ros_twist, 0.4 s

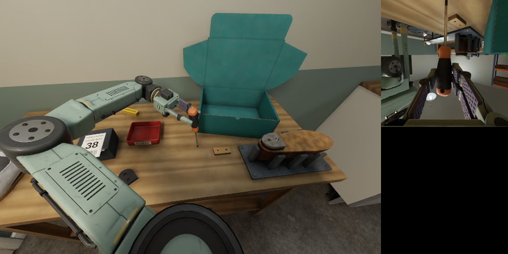R 602 -34 165, -63 -76 -17, 77 -64 1, 33. Base. Head -4 46. Camera 236 -5 498, 69 -5 -72, -7 -100 0

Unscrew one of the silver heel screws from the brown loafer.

twist: {linear: {x: -0.002, y: -0.001, z: -0.017}, angular: {x: 0.00, y: 0.01, z: 0.01}}
gripper: {position: 0.030}
cmd_vel: {linear: {x: 0.000, y: 0.000}, angular: {z: 0.000}}
head: {pan: 0.00, tilt: 0.00}
